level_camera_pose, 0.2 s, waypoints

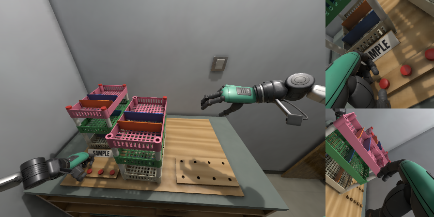R 200 245 355, -34 84 41, -91 -41 8, 70, tips 15 4 124, 23 89 125, 6 89 125, -10 41 66, -21 39 59. L -348 525 261, 0 100 0, -5 0 -100, 19, tips 17 -23 107, 17 -71 108, 7 -44 74, -10 -40 66, -21 -39 59. Base. Camera 1441, 0 56 83, 100 0 0
R550561339466584541409459508070t500500500i500500500m500500500r500500500l500500500 L413631315500600500495500400019t500500500i500500500m500500500r500500500l500500500 B500500500

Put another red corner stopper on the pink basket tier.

L413635315r500500499
